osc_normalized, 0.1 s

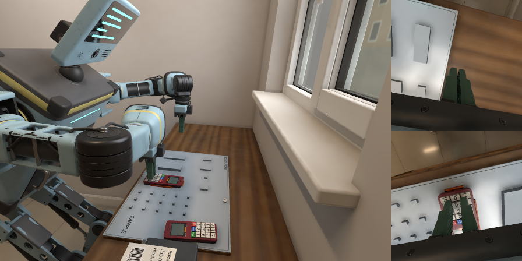R 403 -8 40, -1 0 -100, 2 100 0, 14. L 463 271 114, 0 0 -100, 2 100 0, 3. Base. Camera 613 -682 460, -8 94 -34, 99 10 4

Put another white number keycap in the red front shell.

[0.000, 0.000, 0.000, 0.000, 0.000, 0.000, 0.47, 0.000, 0.000, 0.000, 0.000, 0.000, 0.000, 0.89, 0.000, 0.000, 0.000]
